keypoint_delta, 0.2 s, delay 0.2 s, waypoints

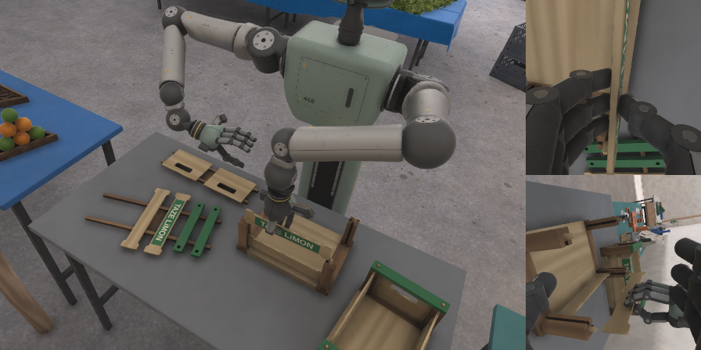R -14 781 906, 90 29 -32, 22 -94 -25, 99, tips 0 -59 145, 23 58 147, 0 58 147, -23 58 147. L 91 834 667, 6 99 12, -49 14 -86, 0, tips 0 11 144, 23 -7 146, 0 -7 146, -23 -6 146. Base. Camera 1827, 4 69 72, 100 -6 0

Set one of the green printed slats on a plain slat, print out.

R500501501501495499499504501t500500500i500500500m500500500r500500500 L502498507500500498500500498t500477486i500514493m500513494r500515493 B500501500
